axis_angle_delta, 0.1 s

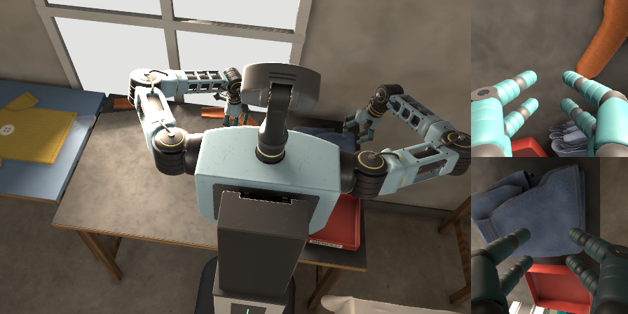R 464 -311 930, 0 25 -97, -21 -95 -25, 40, tips 19 -28 131, 19 28 131, -19 28 131, -19 -28 131. L 474 114 900, 0 -10 -100, 91 -41 4, 27, tips 19 22 131, 19 -22 131, -19 -21 131, -19 21 131. Base. Camera -480 28 2048, 57 5 -82, 13 -99 2

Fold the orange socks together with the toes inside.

right position: -0.2 3.6 0.0; rotation: -0.42 0.30 -0.86 3.5; gripper: 4.1; thumb: 0.0 0.0 0.0; index: 0.0 0.0 0.0; middle: 0.0 0.0 0.0; ring: 0.0 0.0 0.0
left position: 0.2 1.7 -0.1; rotation: 0.05 0.10 0.99 11.1; thumb: 0.0 0.0 0.0; index: 0.0 0.0 0.0; middle: 0.0 0.0 0.0; ring: 0.0 0.0 0.0
base: 0.0 0.0 0.0
